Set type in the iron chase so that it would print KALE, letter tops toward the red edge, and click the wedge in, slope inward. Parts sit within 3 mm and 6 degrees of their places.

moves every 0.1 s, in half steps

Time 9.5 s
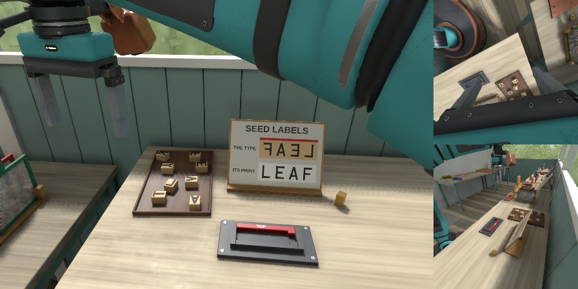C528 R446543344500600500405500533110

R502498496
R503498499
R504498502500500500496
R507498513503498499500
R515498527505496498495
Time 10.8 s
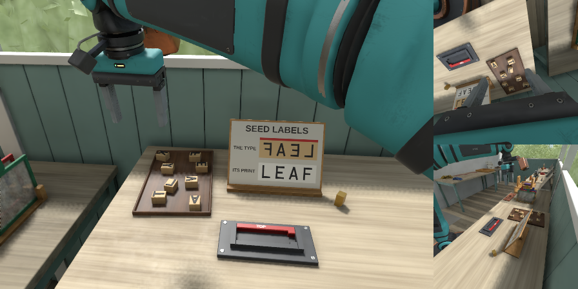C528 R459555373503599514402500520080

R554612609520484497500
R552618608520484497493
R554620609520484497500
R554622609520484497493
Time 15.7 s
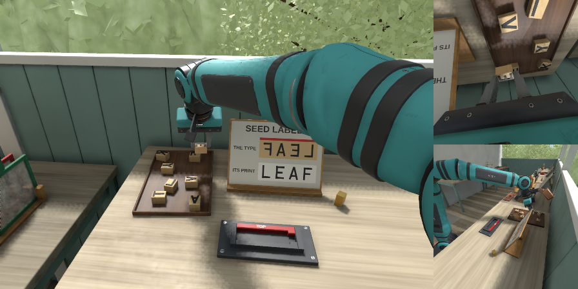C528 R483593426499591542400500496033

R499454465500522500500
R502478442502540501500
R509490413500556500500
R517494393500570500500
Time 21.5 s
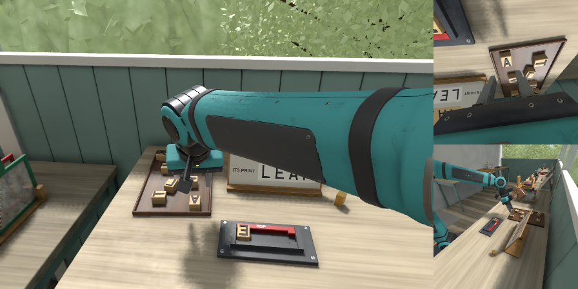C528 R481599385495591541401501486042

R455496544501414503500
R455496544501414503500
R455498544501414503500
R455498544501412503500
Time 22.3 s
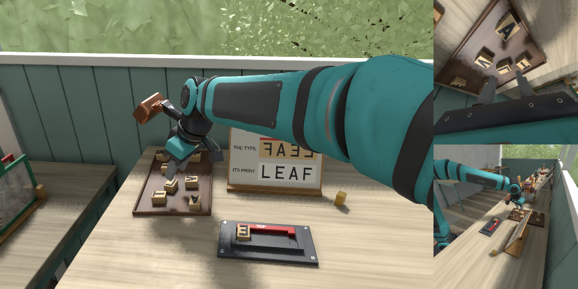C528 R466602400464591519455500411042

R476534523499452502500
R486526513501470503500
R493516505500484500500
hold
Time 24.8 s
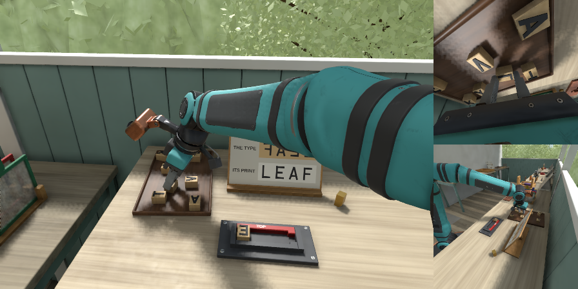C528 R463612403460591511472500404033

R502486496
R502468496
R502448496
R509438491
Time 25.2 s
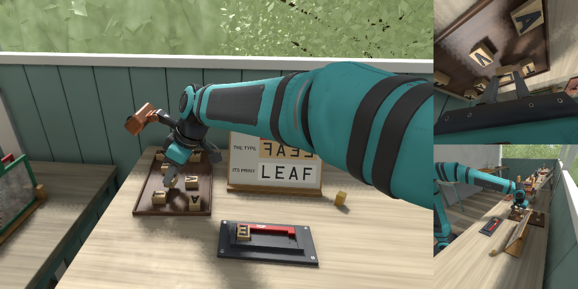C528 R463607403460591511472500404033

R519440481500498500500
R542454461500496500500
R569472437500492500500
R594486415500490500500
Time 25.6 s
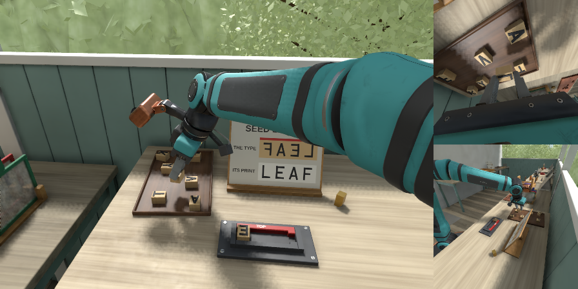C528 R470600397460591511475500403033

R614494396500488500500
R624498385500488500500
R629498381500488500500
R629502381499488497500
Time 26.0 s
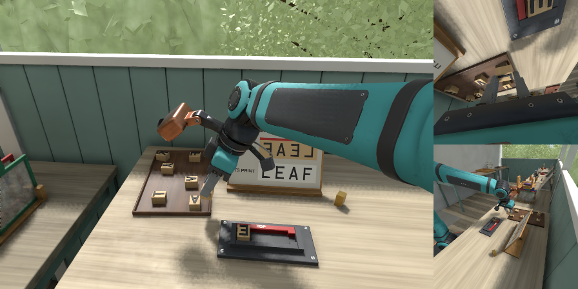C528 R490600379458591508482500402033

R628506383499488497500
R618512393499488497500
R600514409498490499500
R574514431498492499500
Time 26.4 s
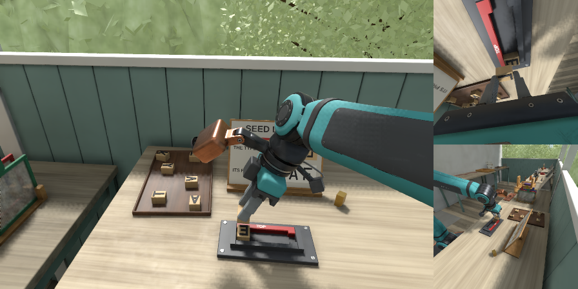C528 R509602362458591506488501401033

R547512455
R525506475
hold
hold
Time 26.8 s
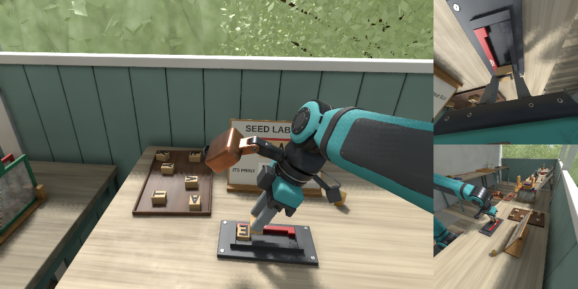C528 R514603358459591505489500401033

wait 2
R500504500
R500512500
R500520500
R499526497
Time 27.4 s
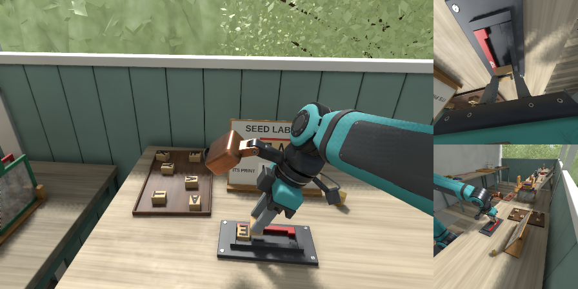C528 R514605358459591504489500401033

R499526497
R499526497
R501522498
R501516498
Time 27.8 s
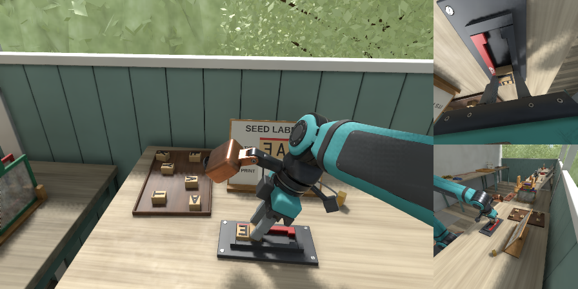C528 R513609358459591504489500401033

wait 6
R499500497
R498502499
hold
hold
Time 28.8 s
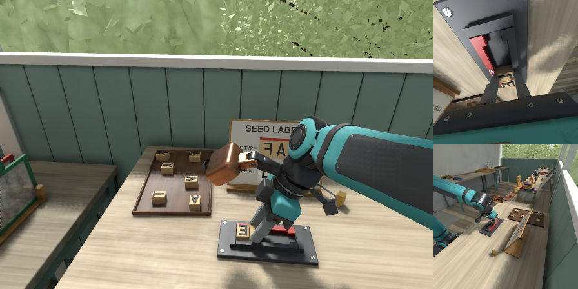C528 R514611358459591505489500401033

R498502499500500500517
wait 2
R501498498
R501496498
R501490498
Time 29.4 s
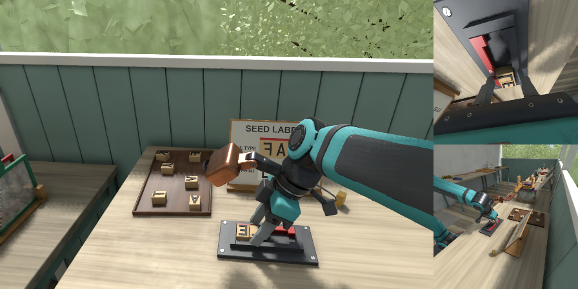C528 R513611358459591505489500401050

R499478497
R498458499
R494440503
R480436516500498500500
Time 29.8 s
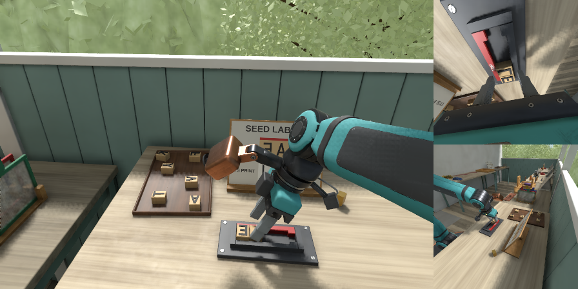C528 R513606358459591505489500401050

R460446531501496498500
R432466558501492498500
R407486579499490497500
R386506595499488497500
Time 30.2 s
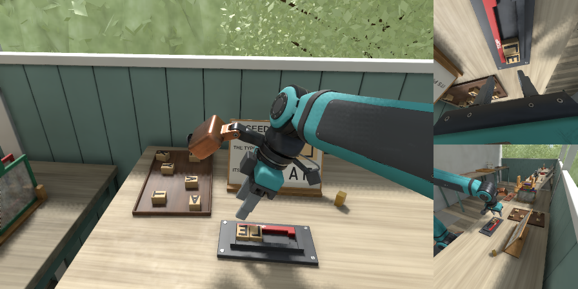C528 R504599366460592503493500400050

R380520599499488497500
R390530588500490500500
R410536574502492501500
R439532549
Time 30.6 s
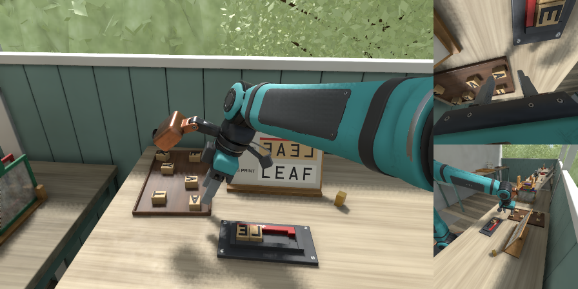C528 R486604382461592500499500400050

R464522528
hold
hold
R500498500500500500500
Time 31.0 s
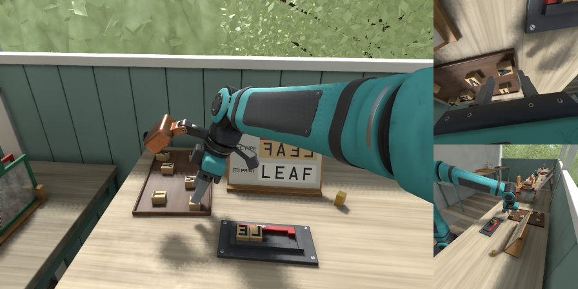C528 R481607385461592500500500400050

hold
hold
hold
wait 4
R502504496
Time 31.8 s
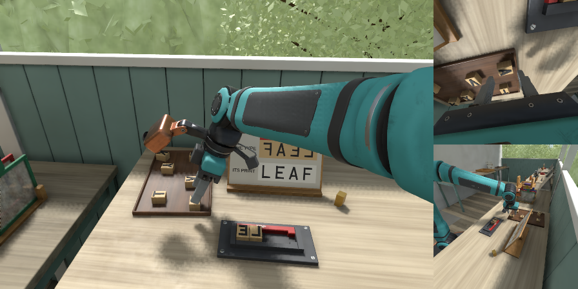C528 R481607385461592500500500400050

R500512496
R497520496
R495522497
R495520497
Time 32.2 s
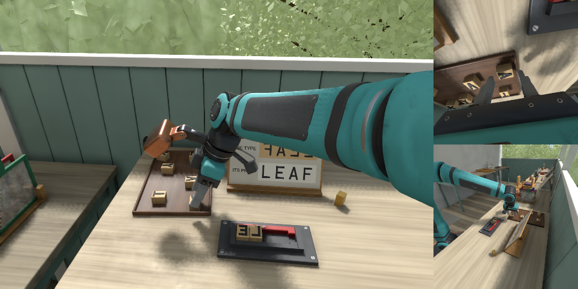C528 R480610385461592500500500400050

R497514496
R499508497
hold
hold
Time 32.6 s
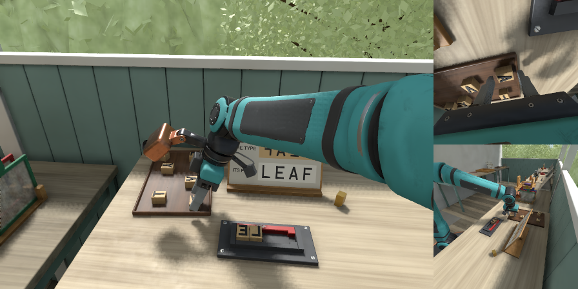C528 R480612385461592500500500400050

hold
R501496498500500500460
R501496498500500500460
R501498498500500500460
R501498498500500500490
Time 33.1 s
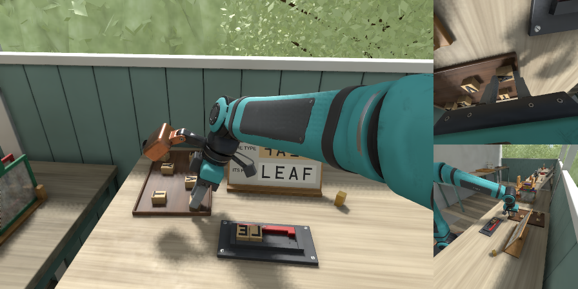C528 R480612385461592500500500400033

R501496498502500501490
R501490498502500501490
R502478496
R502458496500500500500
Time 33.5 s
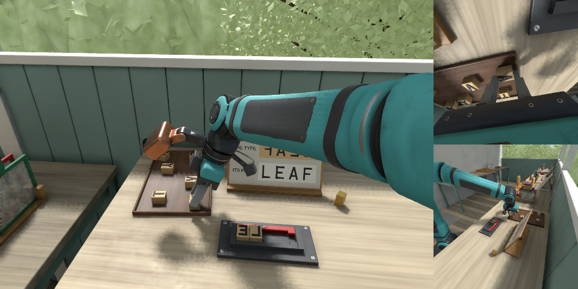C528 R480610385461592500500500400033

R502442496500502500500
R506438494500510500500
R509446491500522500500
R519464485500540500500
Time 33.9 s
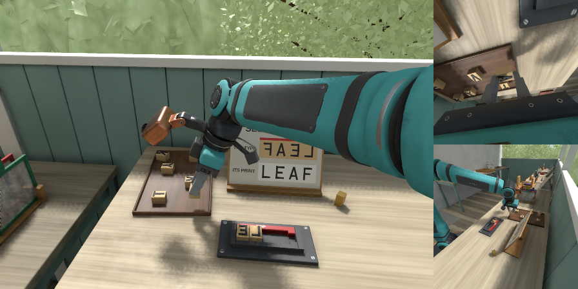C528 R481601385461592503492500400033

R528480479500558500500
R534492475500572500500
R538494473502582501500
R539496471502584501500
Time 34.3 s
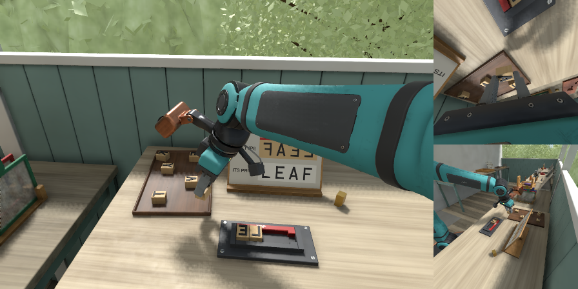C528 R486600381465592518453499412033

R540496472503586499500
R540496472501586498500
R540498472501586498500
R539498471501586498500
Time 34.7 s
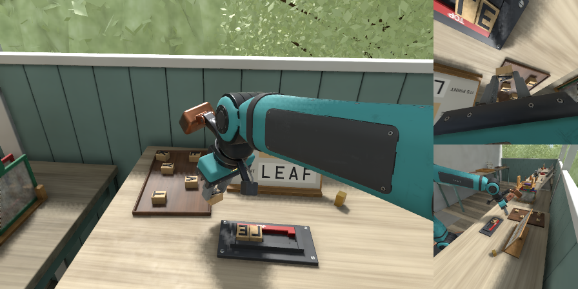C528 R493600377478592532417500444033

R539498471503588499500
R539496471503588499500
R540496472500588500500
R540498472500586500500
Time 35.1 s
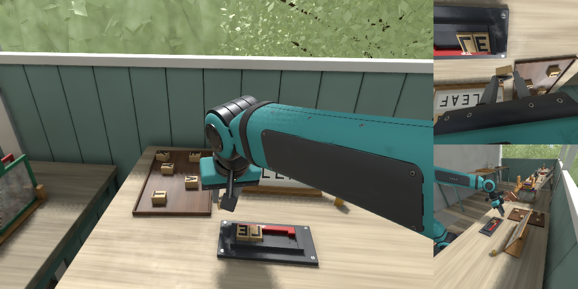C528 R499600372496592539400499491033

R540498472500586500500
R539498471499586497500
R539496471499588497500
R539496471498588499500
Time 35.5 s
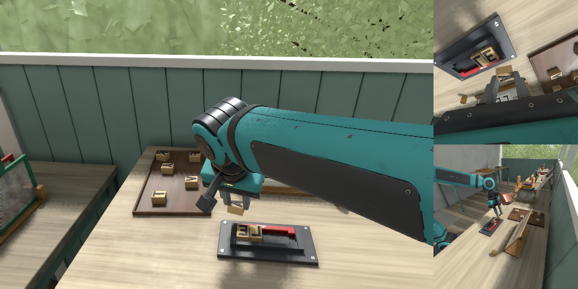C528 R506600368515592536408499540033

R539496471498588499500
R540498472498588499500
R540498472498588499500
R540500472498588499500
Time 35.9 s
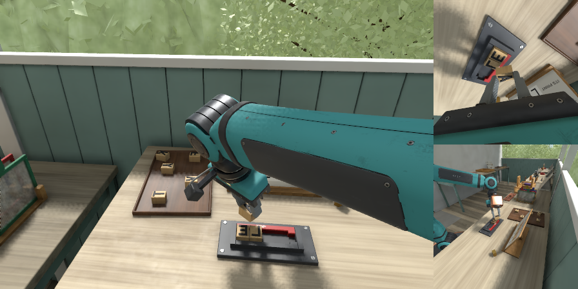C528 R512600364530592525439499579033

R539500471498586499500
R539502471498586499500
R539506471496584498500
R534512475496576498500
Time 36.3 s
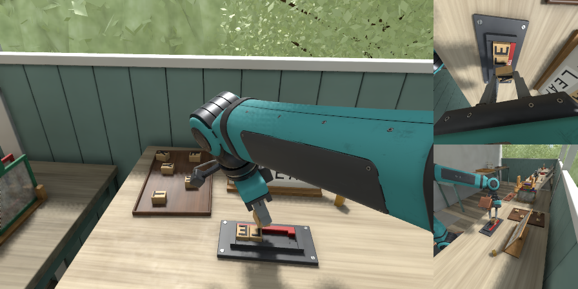C528 R519601359538592508483499599033

R528514479498566499500
R520512484497546501500
R513508489497528501500
hold
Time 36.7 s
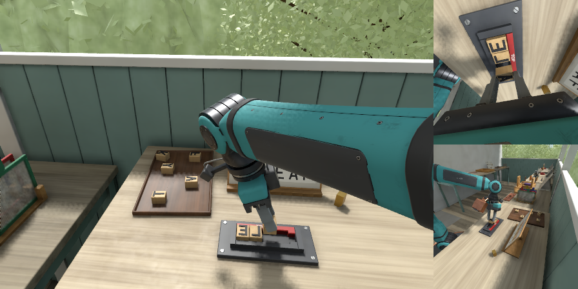C528 R522603357538592497509500600033

R502500496500506500500
hold
hold
hold
R499504497
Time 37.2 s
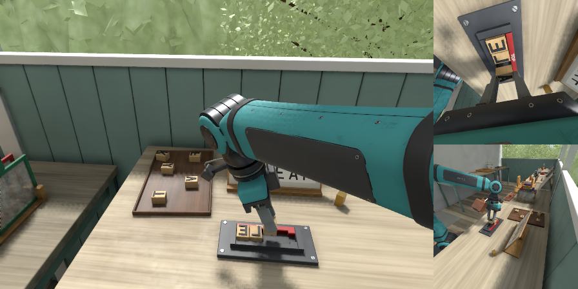C528 R522603357538592496511500599033

R499512497
R499520497
R501524498
R501526498
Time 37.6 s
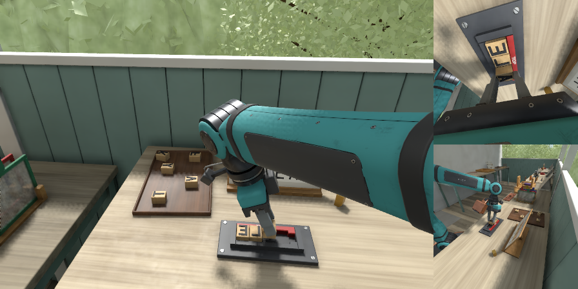C528 R522606357538592496511500599033

R501526498
R501522498
R501516498
hold
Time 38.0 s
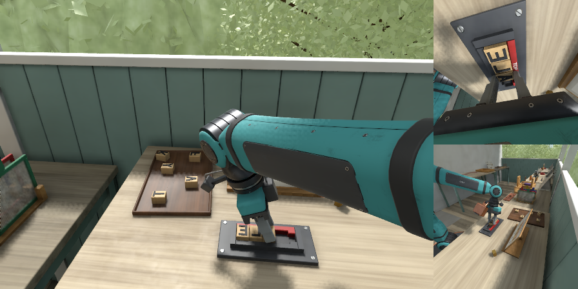C528 R522610357538592496511500599033

hold
hold
R499500497500500500517
hold
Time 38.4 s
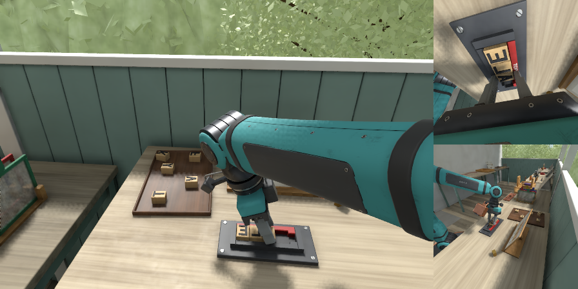C528 R522611357538592496511500599047

hold
R502496496
hold
R502488496
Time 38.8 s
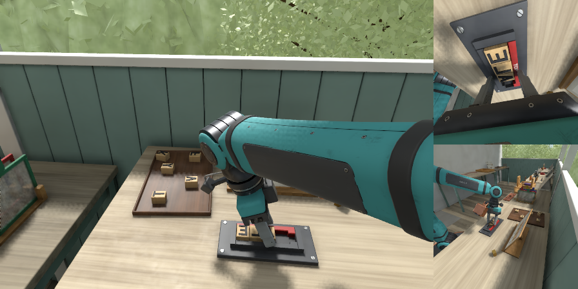C528 R522611357538592496511500599050

R501480498
R500458500
R496442503500498500500
R483438514501492498500
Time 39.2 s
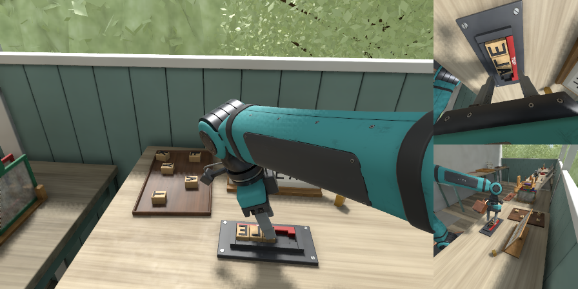C528 R521604357538592496510500599050

R467446527500484496500
R440466552499472493500
R419482574499462493500
R398494595500452491500
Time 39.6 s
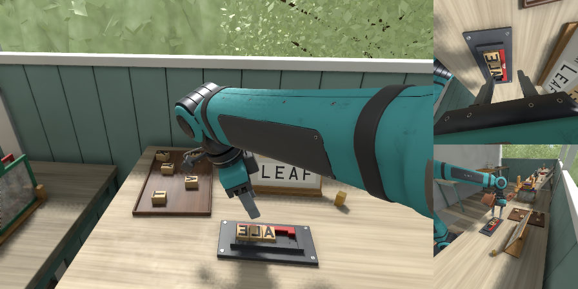C528 R511599366542591502494500600050

R388496610501446489500
R380498619504442489500
R379498625506440489500
R384498628508440490500
